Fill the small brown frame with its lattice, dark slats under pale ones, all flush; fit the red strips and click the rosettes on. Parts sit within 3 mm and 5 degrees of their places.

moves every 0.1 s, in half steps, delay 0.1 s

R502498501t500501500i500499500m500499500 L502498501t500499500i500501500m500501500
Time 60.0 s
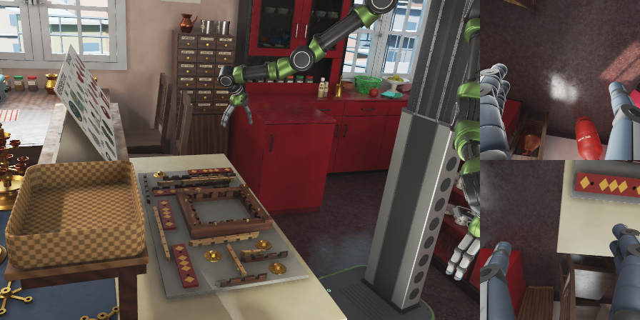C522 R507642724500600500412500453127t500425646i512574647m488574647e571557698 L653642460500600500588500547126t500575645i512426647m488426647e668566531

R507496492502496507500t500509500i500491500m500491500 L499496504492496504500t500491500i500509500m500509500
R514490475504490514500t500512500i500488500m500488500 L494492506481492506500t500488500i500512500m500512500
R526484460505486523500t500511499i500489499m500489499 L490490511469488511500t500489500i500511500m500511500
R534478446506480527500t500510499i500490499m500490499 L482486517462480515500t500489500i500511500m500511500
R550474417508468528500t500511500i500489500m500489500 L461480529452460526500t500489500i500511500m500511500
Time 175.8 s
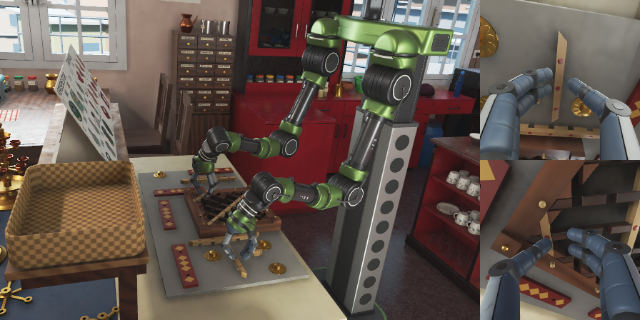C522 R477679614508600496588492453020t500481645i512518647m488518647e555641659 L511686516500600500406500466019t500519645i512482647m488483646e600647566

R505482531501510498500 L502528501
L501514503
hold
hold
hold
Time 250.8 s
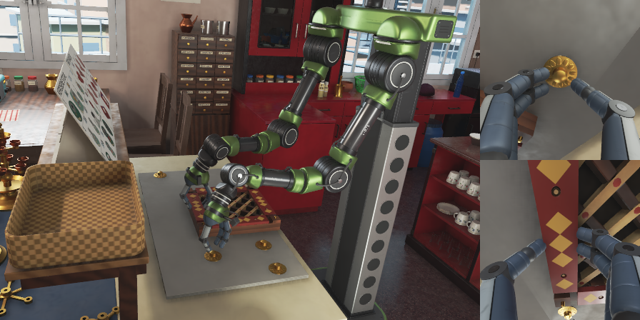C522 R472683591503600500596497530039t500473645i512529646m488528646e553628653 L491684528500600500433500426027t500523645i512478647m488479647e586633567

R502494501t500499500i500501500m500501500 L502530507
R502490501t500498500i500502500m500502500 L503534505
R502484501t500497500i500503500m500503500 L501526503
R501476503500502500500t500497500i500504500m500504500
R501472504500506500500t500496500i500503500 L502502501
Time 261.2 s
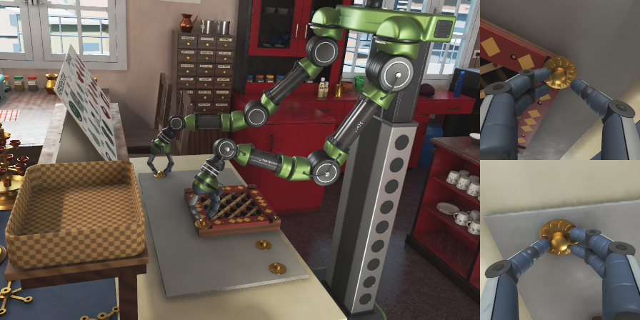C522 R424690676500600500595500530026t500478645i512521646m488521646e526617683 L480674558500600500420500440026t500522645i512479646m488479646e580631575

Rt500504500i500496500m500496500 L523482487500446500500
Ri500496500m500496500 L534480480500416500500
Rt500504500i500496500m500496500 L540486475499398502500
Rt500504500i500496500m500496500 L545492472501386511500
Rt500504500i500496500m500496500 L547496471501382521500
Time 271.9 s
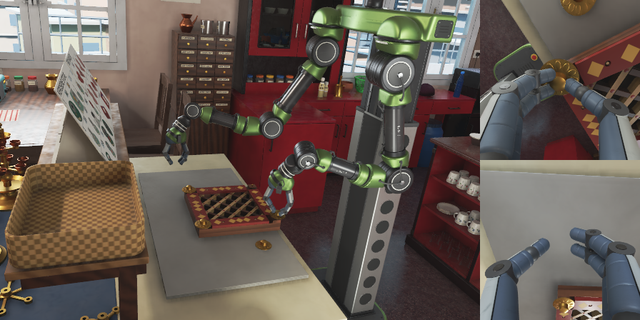C522 R441674670500600500590500543027t500478645i512521647m488521647e543629681 L545675577500600499406500533011t500514644i512486646m488486646e646637581

hold
L501502503502502501500
L502500501
hold
hold
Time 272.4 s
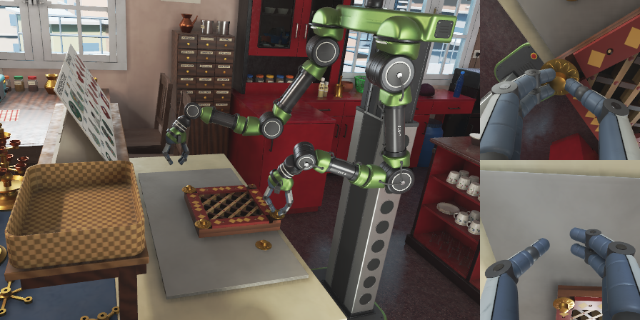C522 R441674670500600500590500543027t500478645i512521647m488521647e543629681 L545676578500600500406500534011t500514644i512486646m488486646e646637581

L496504501
L491508501
L491514501
L496516501
L500520500
L502522501t500479490i500520491m500522490
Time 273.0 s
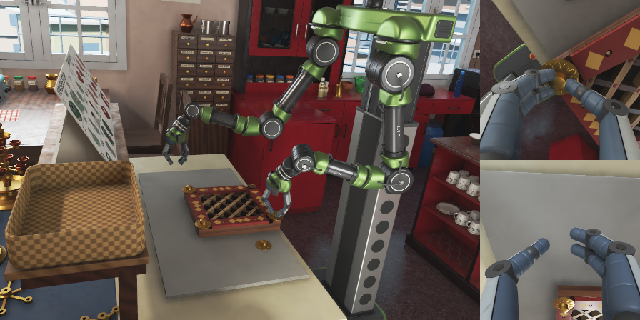C522 R441674670500600500590500543027t500478645i512521647m488521647e543629681 L544678578500600500406500534011t500514644i512486646m488486646e645637581

L502528501
L502524501
L502528501t500477488i500518492m500520491
L501532503
L501532503
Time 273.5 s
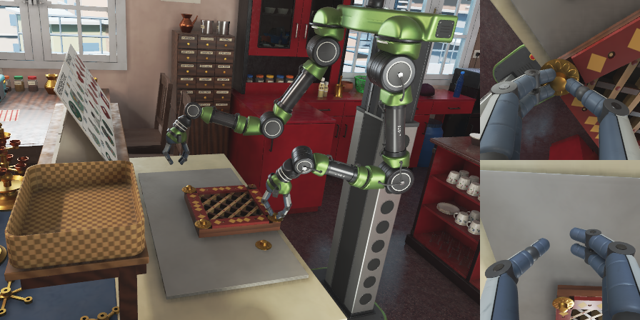C522 R442674670500600500590500543027t500478645i512521647m488521647e543628681 L544680578500600499406500534011t500514644i512486645m488486645e645637581

L502530501
L502522501
L502512501
L502504501
L502496501
hold
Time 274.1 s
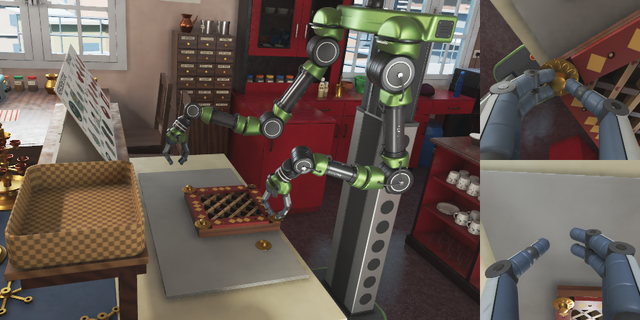C522 R441674670501600500590499543027t500478645i512521647m488521647e543629681 L544680578501600500406501534011t500514644i512486645m488486645e645637580

L504496501
hold
hold
Lt500483492i500514494m500515494
R502498501 Lt500494498i500505499m500505499
L501494503t500501500i500499500m500499500
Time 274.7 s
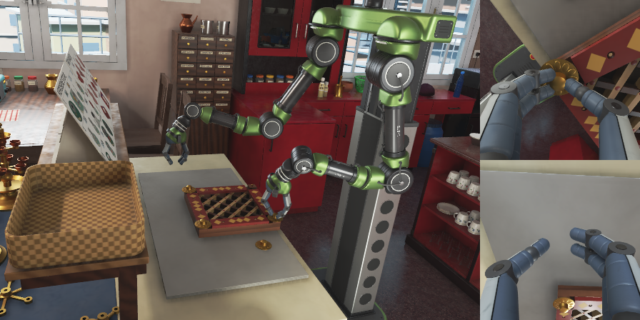C522 R441674670501600500590499543027t500478645i512521647m488521647e543629681 L544680578500600500406500534012t500515644i512486646m488486646e645637581

L501490503t500502500i500498500m500498500
L501482503t500502500i500497500m500497500
L499472496t500502500m500497500
L492462474500496500500i500499500
L482460444500490500500t500502500i500498500m500497500
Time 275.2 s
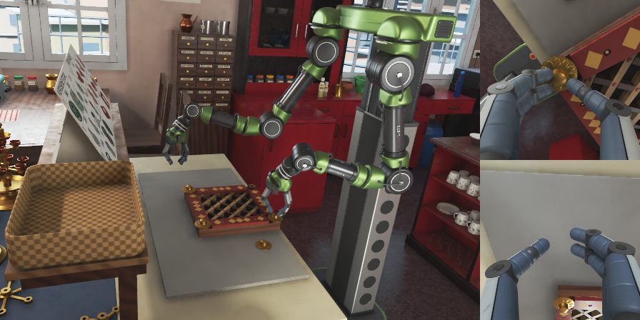C522 R441674671500600500590500543027t500478645i512521647m488521647e543629681 L543675576500600500406500533019t500518644i512482646m488482646e644637581

L469484408500486500500t500503500i500497500m500497500
L462516385500484500500t500503501
L461542380500484500500t500503501
L466552392500488500500
L474550418500492500500
